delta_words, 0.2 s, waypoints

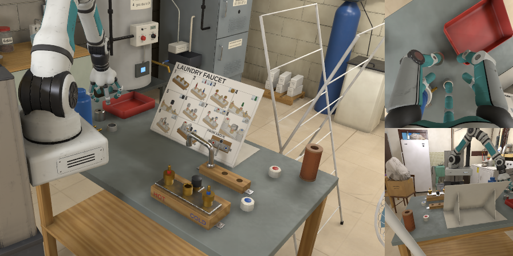R -319 640 1519, 1 94 35, 82 19 -54, 64, tips 0 -40 147, 38 -12 147, 24 32 147, -23 32 146, -38 -13 147. Base. Camera 1609, 3 45 89, 100 -6 0

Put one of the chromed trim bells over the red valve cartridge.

R left 15 down 3 away 5 tipnear 8 ccw 5 tipright 1 open 1t500500500i500500500m500499500r500499501l500500500 B500500500
